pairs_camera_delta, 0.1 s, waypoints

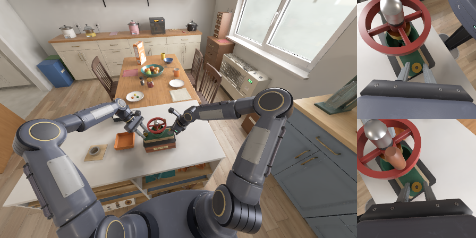R -48 71 751, -52 43 74, 34 -69 64, 35. L -203 91 729, 52 71 48, -35 69 -64, 35. Base. Camera 721, 0 -68 -73

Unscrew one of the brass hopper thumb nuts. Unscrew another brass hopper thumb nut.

R: position x=+0 y=+0 z=-2 rotation rx=-0.1 ry=+11.2 rz=+12.1 | L: position x=+1 y=+1 z=+0 rotation rx=-0.1 ry=+10.9 rz=+11.7 grip=+1 | base forward=+0 left=+0 turn_left=+0.0
